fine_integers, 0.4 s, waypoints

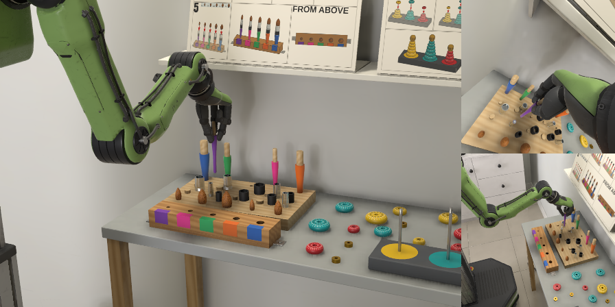R 576 -188 178, 6 -1 -100, 99 -9 6, 5, tips 15 37 124, 23 56 125, 6 56 125, -10 43 56. Base. Camera -969 -985 707, 85 42 -31, 43 -90 -3
57575,-18842,17835,22925,20850,577,460,1544,3667,12390,2323,5624,12503,578,5629,12512,-1026,4255,5632,0,0,0

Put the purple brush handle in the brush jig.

44592,-13918,15070,21474,22507,509,0,1544,5066,11890,2180,4936,12287,548,4900,12182,-1025,4314,5575,1,0,2
